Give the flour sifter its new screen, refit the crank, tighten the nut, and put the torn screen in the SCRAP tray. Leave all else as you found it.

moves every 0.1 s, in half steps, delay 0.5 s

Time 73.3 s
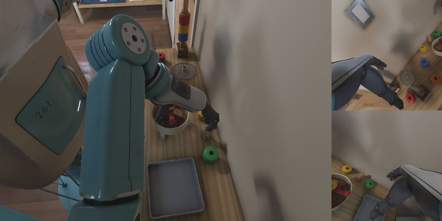C555 R512585300500600500599500489096t515488623i521606624m504606625e480562235 L491565415500600500401500511096t515512623i521394624m504394625e423563451

hold
B495498500
B484492500
B470485500
B459479500
B455477500
B457478500
B466483500
B479490500
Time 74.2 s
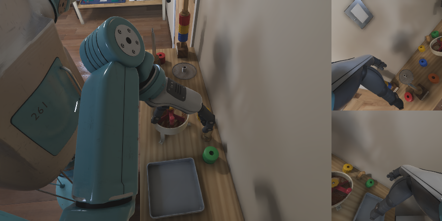C555 R508585299500600500599500489096t515488623i521606624m504606625e477562234 L487565413499600500401499511096t515512623i521394624m504394625e420563450

hold
hold
hold
hold
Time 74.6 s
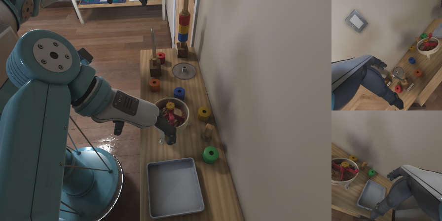C555 R487585291500600500599500489096t515488623i521606624m504606625e458562226 L466564405500600500401500511096t515512623i521394624m504394625e401563443

hold
hold
hold
hold
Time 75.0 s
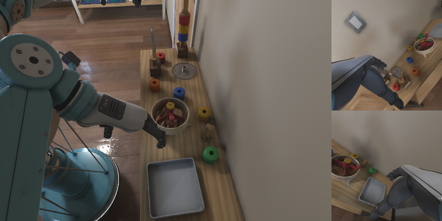C555 R484585290500600500599500489096t515488623i521606624m504606625e452562224 L464565404500600500401500511096t515512623i521394624m504394625e395563441

Ri501500500
Rm501500500
Ri502500500m502500500
hold
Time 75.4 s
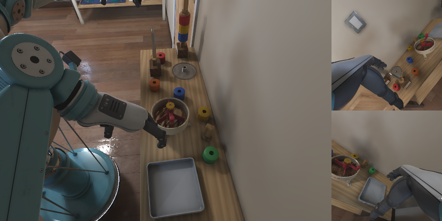C555 R484585290500600500599500489096t515488623i521606624m504606625e452562224 L463565404500600500401500511096t515512623i521394624m504394625e396563441

hold
hold
hold
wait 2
Li501500500
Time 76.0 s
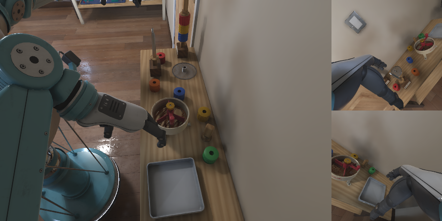C555 R484585290500600500599500489096t515488623i523605624m506606625e452562224 L463565404500600500401500511096t515512623i522395624m504394625e396563441

Lm501500500
Li502500500m502500500
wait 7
L502504500498502502500
L504508498496506502500
L506512497494508503500e506514497
L507514495494510503500e511518495
L509516495492512503500e511520493
L511520491489514505500e513520493
L513522487487516505500e513520493
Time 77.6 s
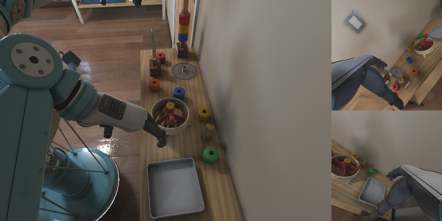C555 R484585290500600500599500489096t515488623i523605624m506606625e452562224 L464565404499600499401499512096t515512623i523394624m506394625e396563441

L518524484487520505500e517526492
L520526480486524502500e521530488
L523528474484526502500e526532487
L526530469484528502500e530532485
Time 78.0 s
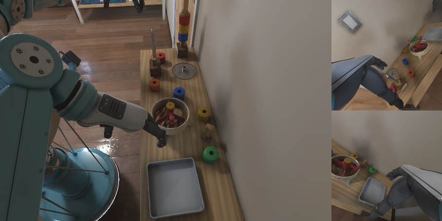C555 R484585290500600500599500489096t515488623i523605624m506606625e452562224 L465568403496600494402498520096t515512623i523394624m506394625e397567440

L529530461484530500500e536532482
L531528455482534500500e542530481
L534526448482536498500e547528477
L535524442482538496500e551524474
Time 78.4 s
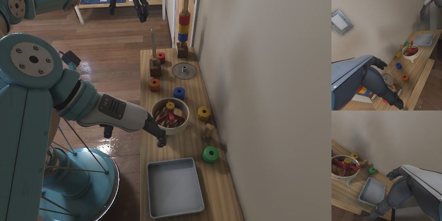C555 R484585290500600500599500489096t515488623i523605624m506606625e452562224 L469573399491598485406497535096t515512623i523394624m506394625e401572438

L534522433485538494500e554520472
L534520427485540494500e558516470
L535518423485540492500e562510469
L535514421487540490500e564504467
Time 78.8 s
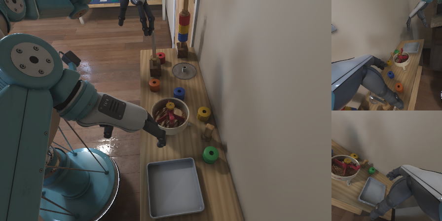C555 R484585290500600500599500489096t515488623i523605624m506606625e452562224 L475579390486596475417502556096t515512623i523394624m506394625e408578435

L531512419491540489500e564496467
L530510417493540487500e564488465
L525508418495540487500e562482465
L523506422497538488500e560474467
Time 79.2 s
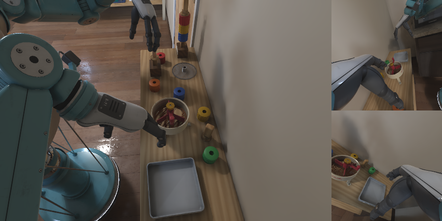C555 R484585290500600500599500489096t515488623i523605624m506606625e452562224 L482584375481593469437512577096t515512623i523394624m506394625e420582429

L522506428499536488500e556468468
L522506434502532486500e554464468
L519506440506530485500e548462467
L518506448508528485500e544458469
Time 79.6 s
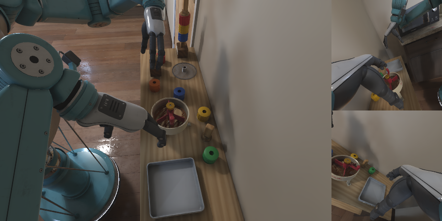C555 R484585290500600500599500489096t515488623i523605624m506606625e452562224 L488586358479593470464521591096t515512623i523394624m506394625e434581421

L517506456508526487500e539454472
L518506466510522487500e535454474
L519504474510520485500e529456477
L519504478510516485500e525456479
